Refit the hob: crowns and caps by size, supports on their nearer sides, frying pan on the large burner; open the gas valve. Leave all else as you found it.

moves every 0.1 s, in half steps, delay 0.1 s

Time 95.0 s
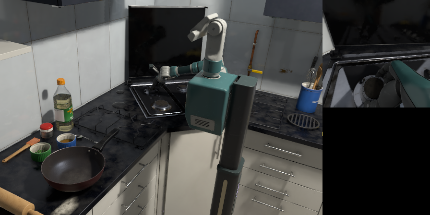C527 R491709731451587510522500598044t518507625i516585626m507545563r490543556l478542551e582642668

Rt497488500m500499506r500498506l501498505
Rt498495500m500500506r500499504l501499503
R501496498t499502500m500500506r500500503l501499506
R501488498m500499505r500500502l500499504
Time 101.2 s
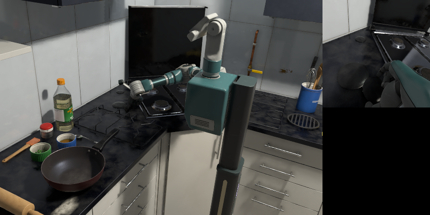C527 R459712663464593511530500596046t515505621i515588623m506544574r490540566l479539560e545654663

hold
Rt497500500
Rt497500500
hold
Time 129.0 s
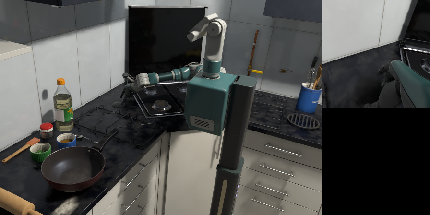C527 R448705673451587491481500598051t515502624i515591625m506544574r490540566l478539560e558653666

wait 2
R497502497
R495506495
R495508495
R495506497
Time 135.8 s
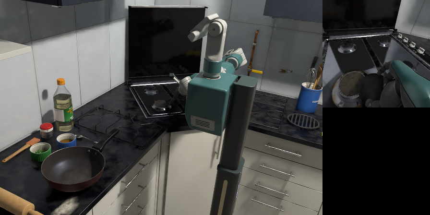C527 R525700668454587519538500592043t515511623i515593622m506545563r490543556l478541551e608628660

hold
R484498502
R469500508
R454502513
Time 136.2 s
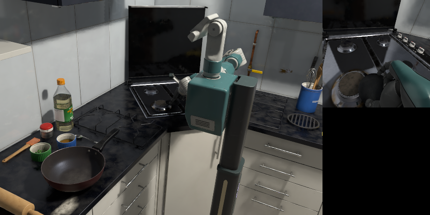C527 R523700669454587519539500592043t515511623i515593622m506545563r490543556l478541551e606630662

R447504517
R450506514
R460508512
R470508511
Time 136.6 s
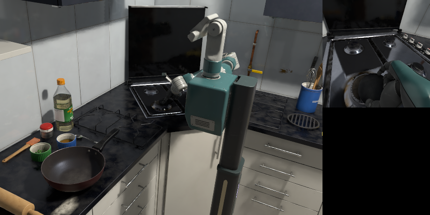C527 R512702673455587519539500592043t515511623i515593622m506545563r490543556l478541551e598637665

R478508510
R488504503t501526490i504462493
hold
hold
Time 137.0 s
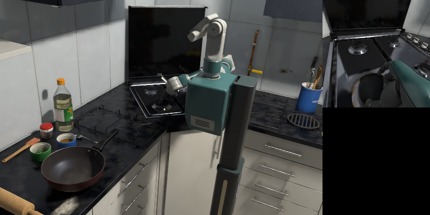C527 R508704674455587519539500592043t516511623i516593622m506545563r490543556l478541551e595639665

hold
R502502500t499525491
R502506501
R500508502
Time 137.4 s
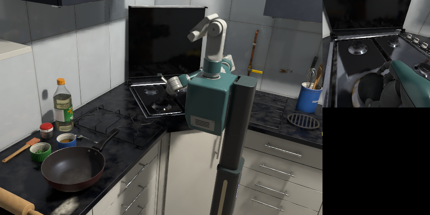C527 R509704675455587519539500592043t517511622i516594622m506545563r490543556l478541551e596639665

R500506500
R500506500
R500504498
R501498498
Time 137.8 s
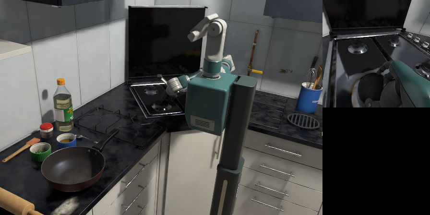C527 R509705675454587519539500592043t518511622i516594622m506545563r490543556l478541551e595639665

hold
hold
hold
hold
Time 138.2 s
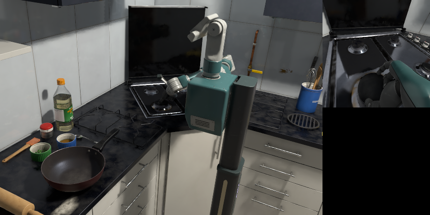C527 R509705675455587519539501592043t518512623i516594622m506545563r490543556l478541551e595639665

hold
Rt499520494i501471497
R500498498t499507499i500490500
Rt500500501i500501501
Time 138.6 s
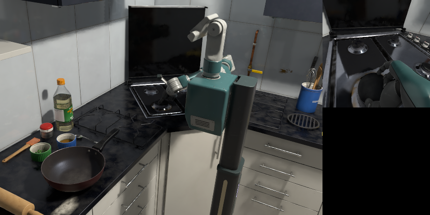C527 R508705675455587519539501592043t517511622i516594622m506545563r490543556l478541551e595639665

Rt501499501i500502502
Rt502498501i501503502
Rt502497501i501503501
Rt501494501i500504500m500500502r500499501l500499501
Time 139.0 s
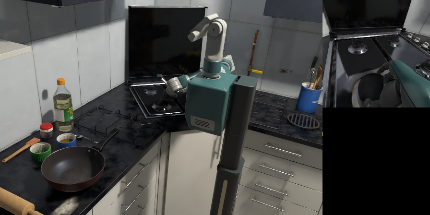C527 R508705675455587519539500592047t519509623i517597624m506545563r490543556l478541551e595639665

Rt500490501i499501501m500499506r500499502l500499504
Rt499487500i499499501m500498507r500498506l500499503
Rt495490500i499497501m500499507r500499504l501499506
Rt496497500m500500506r500499507
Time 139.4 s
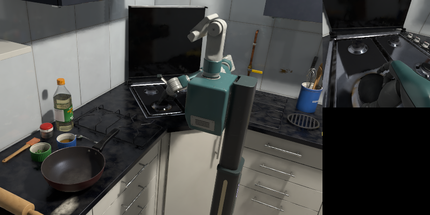C527 R508705675455587519539500592060t517496624i516598625m506543571r490541561l478540556e595639665

Ri499497500r500499505l501499504
Rt499502500
R501490496i499498501m500500501
R503478495r500500501
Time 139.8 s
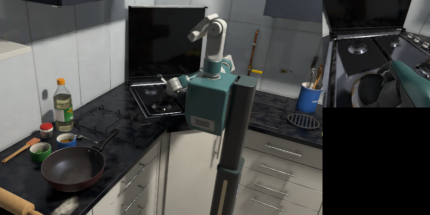C527 R508705675455587519539500592057t515498624i515596625m506543574r490540565l479539559e595639665

R509466494
R517464492
R515474492i501501499
hold
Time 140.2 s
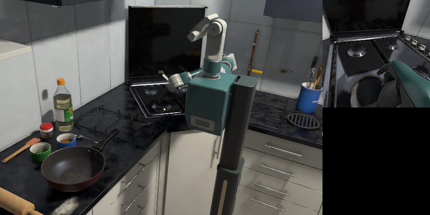C527 R511698674455587519539500592057t515498624i515595626m506543574r490540566l479539559e599636665

hold
hold
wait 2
Rm500500501
Rt500498500i502503501m499501512
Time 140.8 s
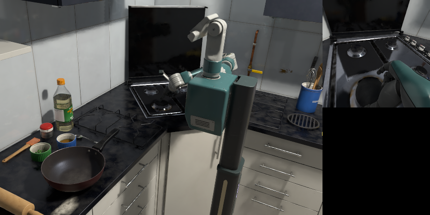C527 R511698674455587519539500592057t515498624i515596625m506543574r490540566l479539559e599636665

Rt500494500i505506500m498510532
Rt500492499i506508499m499538546
Rt500493499i506506499m501559537
Rt500496499m502545518
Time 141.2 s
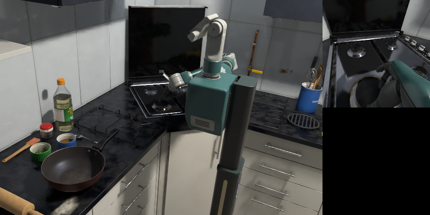C527 R511698674455587519539500592093t515489623i523606624m505588625r490540566l479539559e599636665

Rm502526502
Rm500511500
hold
R499492496500496500500t500505501i500495501m500495500
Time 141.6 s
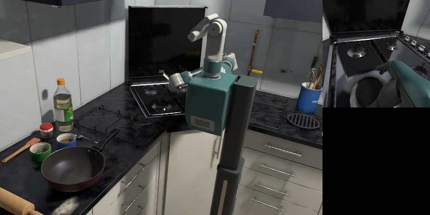C527 R511698674455587519539500592096t515488623i524606624m506605626r490540566l479539559e599636665

R497480495502490500500t500510501i500489501m500493500
R493466489502482500500t500505501i500495501m501500500
R485456481501474498500t500511501i500499501m500498500r500500499
R476454471503466497500t500502500i500499500r499500500
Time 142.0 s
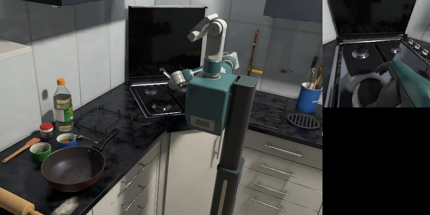C527 R508691672453588513524499597086t515499625i524600626m507600625r490540566l479539559e602633664

R468462462503462497500m500496500r500500501
R460476454503462497500i500499499m500497500r500500501
R454488447503462497500t500502500i500502500m500499500
R449494442503462497500t500511501i500498501m500495500r500500498l500500499
